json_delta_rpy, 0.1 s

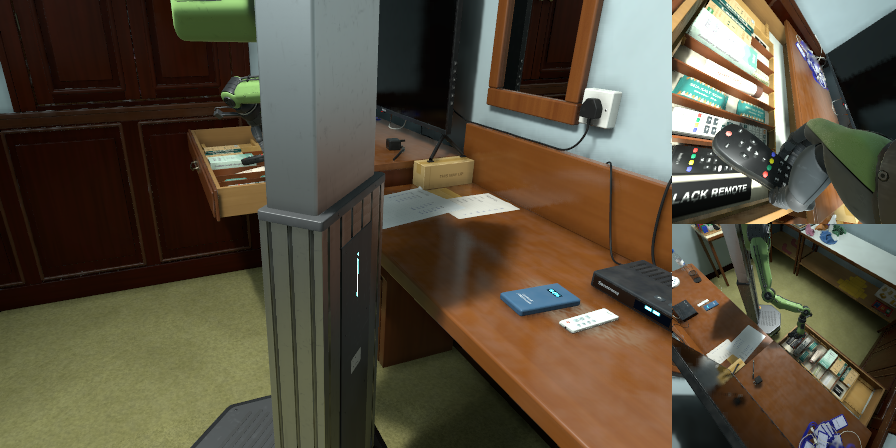R 359 -553 842, -38 1 -92, 17 -98 -8, 37, tips 15 19 124, 24 72 126, 6 72 125, -10 43 56. Base. Camera -454 683 1226, 40 -83 -39, -90 -43 0

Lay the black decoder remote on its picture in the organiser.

{"arm": {"position": {"x": -0.5, "y": 2.9, "z": -3.0}, "rotation": {"roll": 0.2, "pitch": 0.9, "yaw": 5.3}, "grip": 0.24}}
